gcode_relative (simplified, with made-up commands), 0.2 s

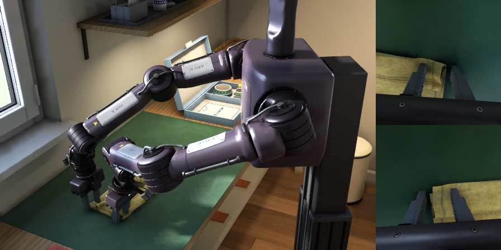R 617 -163 15, -3 -6 -100, -55 -83 7, 37. L 514 -96 16, 16 -18 -97, 56 83 -6, 38. Base. Camera 301 1093 954, -1 -89 -46, -100 2 -2

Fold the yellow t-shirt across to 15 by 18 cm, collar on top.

T1 G91 G1 X-0.4 Y-0.3 Z-0.5 A-0.1 B-0.4 C0.0 S31.2
T2 G91 G1 X0.0 Y0.0 Z0.0 A-0.1 B0.1 C-0.1 S31.7
